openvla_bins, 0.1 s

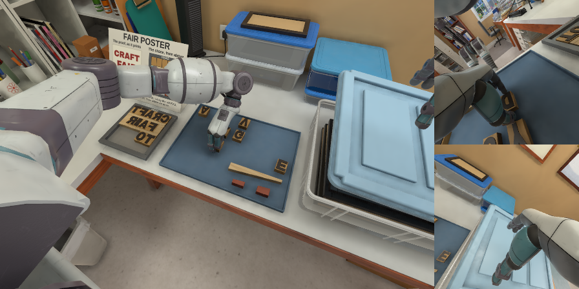R 421 -95 407, 0 60 80, 50 -69 52, 119, tips 21 -14 152, 30 130 154, 6 130 155. L 1 -7 817, -3 64 77, 41 -69 59, 34, tips 21 -20 153, 22 -96 155, 9 -54 93. Camera 1466, 0 -60 -80

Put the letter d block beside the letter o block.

128 128 128 128 128 128 255 128 128 128 128 128 128 128 128 128 128 128 128 128 128 128 59 128 127 128 128 130 128 128 128 128
